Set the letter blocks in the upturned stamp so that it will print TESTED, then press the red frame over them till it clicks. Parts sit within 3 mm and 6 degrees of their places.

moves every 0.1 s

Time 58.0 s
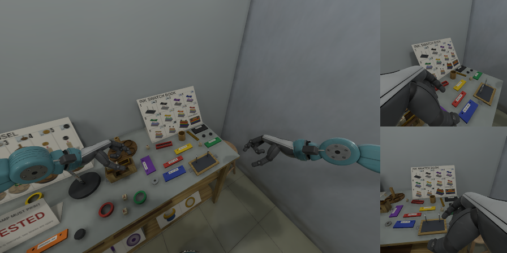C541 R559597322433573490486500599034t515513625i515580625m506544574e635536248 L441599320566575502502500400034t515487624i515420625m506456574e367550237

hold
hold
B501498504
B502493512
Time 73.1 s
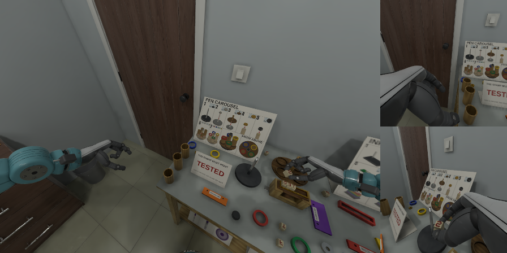C541 R601614314430571507498488599007t516532624i516564625m507545563e637548225 L441599320567575502502500400034t515487624i515420625m506456574e367550237

R507497500499499500500e501495503
R508496501498499499500e501493504
R507496501e502492505
R506496502499499499500e501493506
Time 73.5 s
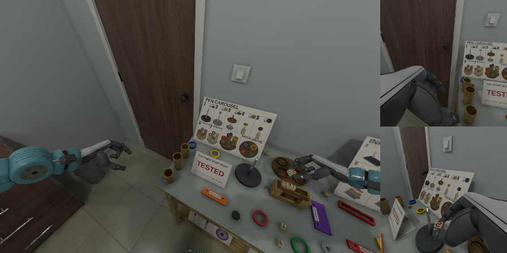C541 R604612314430572505497490599007t516532624i516564625m507545563e637546226 L441599320567575502502500400034t515487624i515420625m506456574e367550237

R505497502498498499500e501495506
R504496503498498499500e501496507
R503497503498498499500e501496507
R502497504499498499500e501496508
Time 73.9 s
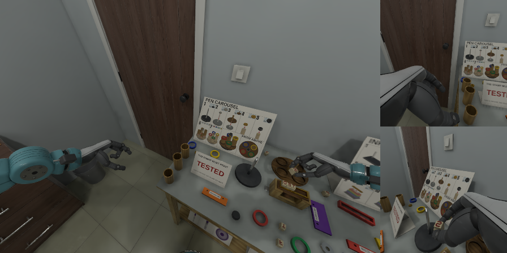C541 R605611315431573502494492600007t516532624i516564625m507545563e637544229 L441599320567575502502500400034t515487624i515420625m506456574e367550237

R501498503499498499500e501496508
R500499503499498499500e501496506
R499499503499498499500e501497506
Re500497506 Le499500500
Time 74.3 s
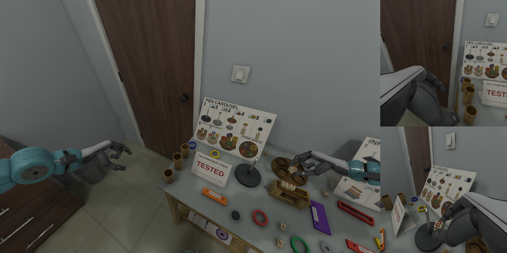C541 R605611317432574498491494599007t516532624i516564625m507545563e637543232 L441600320567575502502500400034t515487624i515420625m506456574e367550237

R499499502499499499500
R499500502499499499500
R498499503
R498500502499499499500e500501503
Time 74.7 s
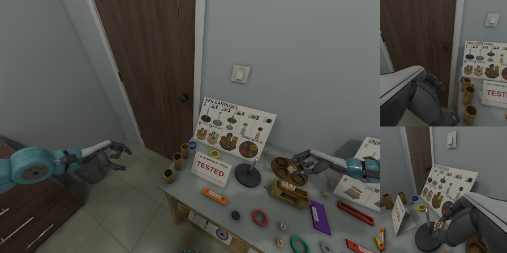C541 R605611317433574497490495599007t516532624i516564625m507545563e637542233 L441600320567575502502500400034t515487624i515420625m506456574e367550237

R498500502499498499500e500501504
R498500502e500501504
R498501503499499499500e500501504
R497502503498498499500e500502505
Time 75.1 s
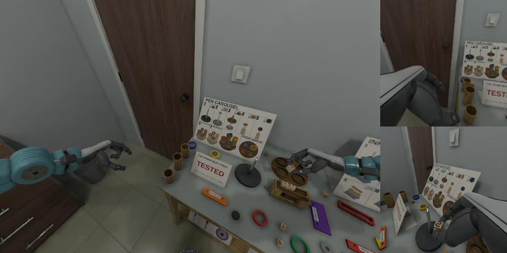C541 R604611318434575495488496599007t516532624i516564625m507545563e637543235 L441600320567575502502500400034t515487624i515420625m506456574e367550237

R496502504498498499500e499503505
R496502504499499499500e500502505
R497502503499499498500e500501504
R497503501498499498500e500500503
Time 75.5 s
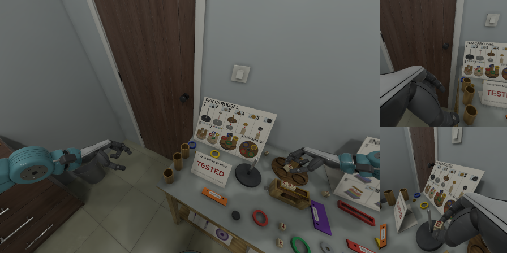C541 R602612319436576491485499599007t516532624i516564625m507545563e637543237 L441599320567575502502500400034t515487624i515420625m506456574e367550237

R498503501
R498503502499500499500
R499503501498500499500e500501502
R500503500498501498500e500501501
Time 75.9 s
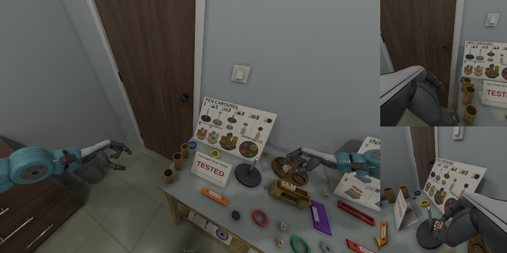C541 R602613320437577489485502599007t516532624i516564625m507545563e637543238 L441599320567575502502500400034t515487624i515420625m506456574e367550237

R501503500e500501500
R502503500499501499500e500515492
R504503499498501499500e500502498
R505503497498502499500e501499497
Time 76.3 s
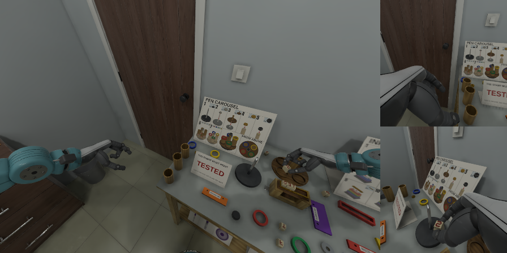C541 R602613320438578489486503599007t516532624i516564625m507545563e637544238 L441599320567575502502500400034t515487624i515420625m506456574e367550237

R506503498
Re501501498
R503505499499502499500e501502499
R503502499499502499500e500496501 Le501500500
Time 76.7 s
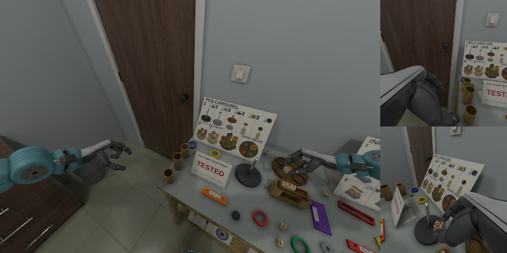C541 R603615319439578489488505599007t516532624i516564625m507545563e637544238 L441600320567575502502500400034t515487624i515420625m506456574e367550237

R504501499499501499500e500499500
R503502499499501499500e499497501
R504500500e500505495 Le499500500
R504501498499501499500t500511497i501487496e500507494 Le500500500
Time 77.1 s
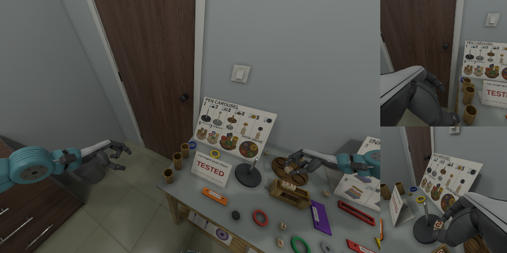C541 R604615319439579489489506599007t516532624i516564625m507545563e637543238 L441599320567575502502500400034t515487624i515420625m506456574e367550237

R506502497499502499500
R504501499
R503500500500501500500
R502500500499501500500e501502497
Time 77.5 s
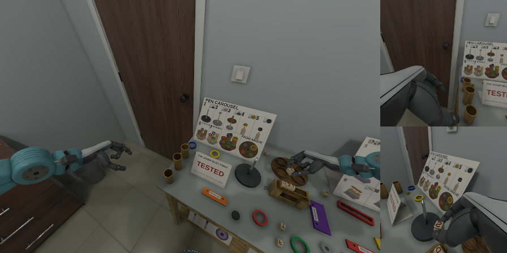C541 R607616318440579489492507599008t515532624i515563625m507545562e637547235 L441600320567575502502500400034t515487624i515420625m506456574e367550237

R502500499e502498501
Re501497502
hold
R500500500
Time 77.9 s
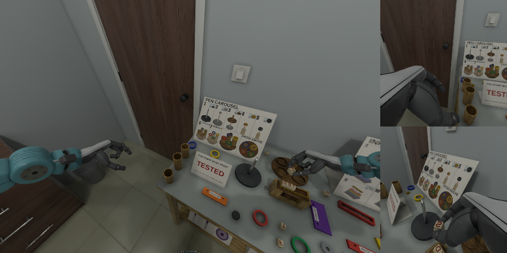C541 R607615318440579489492508599008t515532624i515563625m507545562e637545235 L441599320567575502502500400034t515487624i515420625m506456574e367550237

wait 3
R500501500
R500502498501502501500
R500503496503504502500
R500505494505506502500
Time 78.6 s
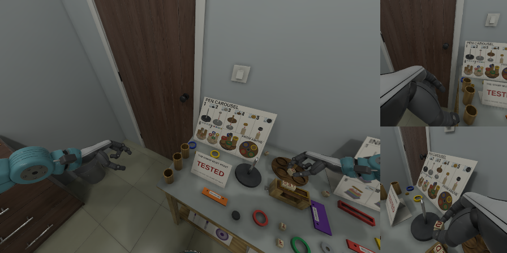C541 R607616317438578492495506600008t515532624i515563625m507545562e637548232 L441599320567575502502500400034t515487624i515420625m506456574e367550237

R501507492507507503500
R501507490508509504500e492532466
R503506490509512504500e487537460
R505504490510513503500e483536460
